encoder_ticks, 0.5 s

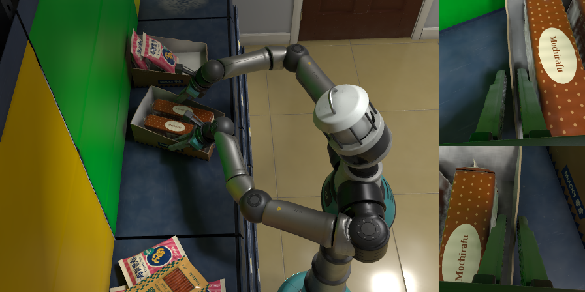R joints 87 73 -82 92 -115 67 44, 523 -432 1259, 56 -20 -81, -34 -94 0, 14. L joints 82 -18 -84 60 -143 69 64, 529 -252 1249, 70 -25 -67, -34 -94 0, 14. Torso joints 484. Camera 358 757 2643, 2 -58 -81, -100 2 -3
3034,2874,1109,3097,740,2807,2543,14,2980,1840,1092,2731,422,2837,2781,14,484

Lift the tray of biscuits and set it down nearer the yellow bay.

3032,2872,1109,3094,739,2803,2544,0,2980,1840,1092,2731,421,2836,2781,0,484
